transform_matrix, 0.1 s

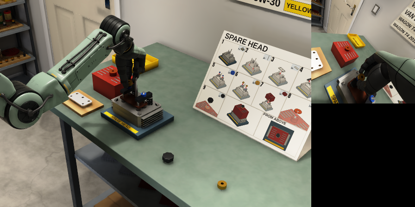R 723 201 142, 0 1 -100, 83 56 0, 23, tips 21 36 147, 31 78 150, 8 78 149, -13 50 69. Base. Camera 111 -810 785, 49 69 -53, 81 -58 0
matrix: -0.556 0.831 -0.004 0.723 0.831 0.556 0.006 0.201 0.007 0.000 -1.000 0.142; gripper: 0.023; thumb: 0.021 0.036 0.147; index: 0.031 0.078 0.150; middle: 0.008 0.078 0.149; ring: -0.013 0.050 0.069
base: 0.000 0.000 0.000

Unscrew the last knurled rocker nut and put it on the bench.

matrix: -0.289 0.957 0.002 0.723 0.957 0.289 0.000 0.202 -0.001 0.002 -1.000 0.141; gripper: 0.026; thumb: 0.021 0.034 0.148; index: 0.030 0.079 0.149; middle: 0.008 0.079 0.149
